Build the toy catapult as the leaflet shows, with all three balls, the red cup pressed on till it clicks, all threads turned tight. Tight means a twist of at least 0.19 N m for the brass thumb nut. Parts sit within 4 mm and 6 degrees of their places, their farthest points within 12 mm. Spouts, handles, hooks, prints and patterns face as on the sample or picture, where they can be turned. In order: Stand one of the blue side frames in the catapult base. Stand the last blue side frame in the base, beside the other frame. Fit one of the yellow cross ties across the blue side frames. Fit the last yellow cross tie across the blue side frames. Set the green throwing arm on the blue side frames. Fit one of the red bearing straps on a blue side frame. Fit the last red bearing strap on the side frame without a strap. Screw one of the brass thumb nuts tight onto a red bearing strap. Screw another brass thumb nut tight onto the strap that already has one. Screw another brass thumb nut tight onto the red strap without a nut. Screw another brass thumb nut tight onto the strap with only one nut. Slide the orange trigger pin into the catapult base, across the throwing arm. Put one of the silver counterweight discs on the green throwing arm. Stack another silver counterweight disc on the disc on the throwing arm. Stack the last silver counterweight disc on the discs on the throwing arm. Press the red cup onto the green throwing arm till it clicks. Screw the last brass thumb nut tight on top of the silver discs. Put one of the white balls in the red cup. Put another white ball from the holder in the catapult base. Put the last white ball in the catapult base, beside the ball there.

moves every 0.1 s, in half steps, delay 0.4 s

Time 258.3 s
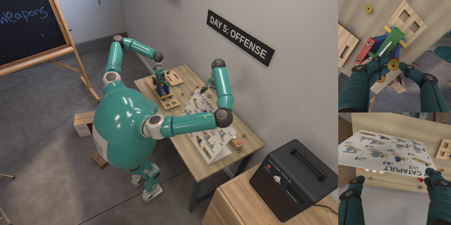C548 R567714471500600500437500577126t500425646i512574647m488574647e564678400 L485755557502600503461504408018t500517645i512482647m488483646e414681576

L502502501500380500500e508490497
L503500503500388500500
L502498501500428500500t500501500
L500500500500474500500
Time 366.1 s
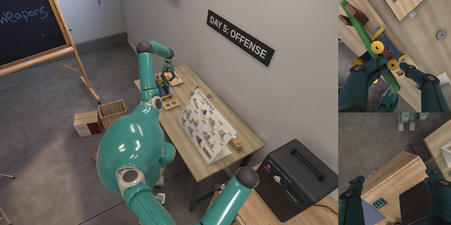C548 R564714319500600500513500599126t500425646i512574647m488574647e511678272 L500754564497600502597504476023t500519645i512479647m488480645e467655511

L500502496500596500500t500499499i500502499m500500499
L500502498500612500500t500496498i500506498m500501499
L498500500500616500500t500493497i500509497m500504498
L498500498498616500500t500493497
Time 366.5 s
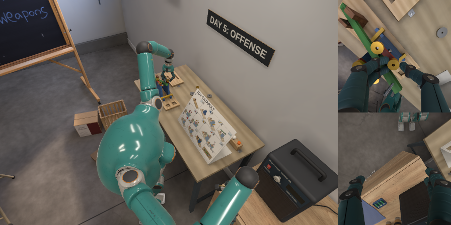C548 R564714319500600500513500599126t500425646i512574647m488574647e511678272 L499754564497600502595504468021t500519645i512480647m488482646e466655511

L498500498498608500500t500493497i500511497m500505499
L500500498500568500500t500493498i500512497m500504499
L502500498500524500500t500493498
hold
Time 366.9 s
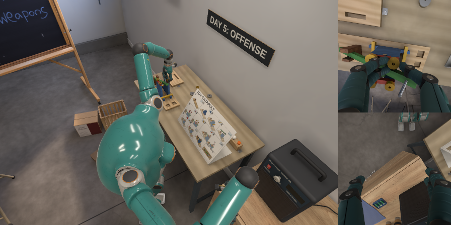C548 R564714319500600500513500599126t500425646i512574647m488574647e511678272 L499754564499600504545504411018t500517645i512479647m488484645e459658512

hold
L502500498500494500500t500495498i500509497m500503499
L502500498500482500500t500498499i500503499m500501500
L504500498500444500500t500501500i500499500m500499500e514494498
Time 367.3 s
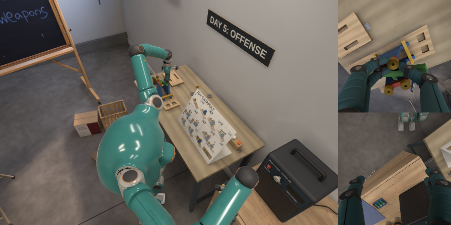C548 R564714319500600500513500599126t500425646i512574647m488574647e511678272 L498754564500600504495504400016t500516644i512479647m488486645e455661512

L504498498500404500500t500502500i500498500m500498500
L504498500500386500500t500503500i500498500m500498500
L502500502500380500500t500502500
L502500504500380500500
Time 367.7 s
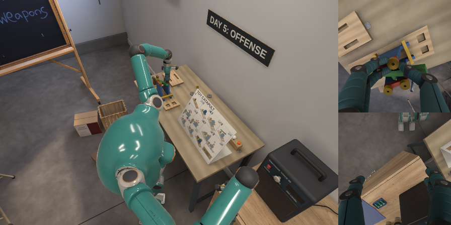C548 R564714319500600500513500599126t500425646i512574647m488574647e511678272 L498754564500600504500504400016t500516644i512479647m488485645e455661512

L502500504502390500500t500502500i500501500m500499500
L500500502502430500500
L500500500500474500500
Li500501500m500498501
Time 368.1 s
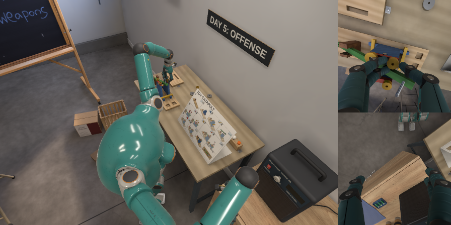C548 R564714319500600500513500599126t500425646i512574647m488574647e511678272 L499754564497600503571504430022t500518645i512477647m488483645e462657511

hold
hold
hold
L498502500
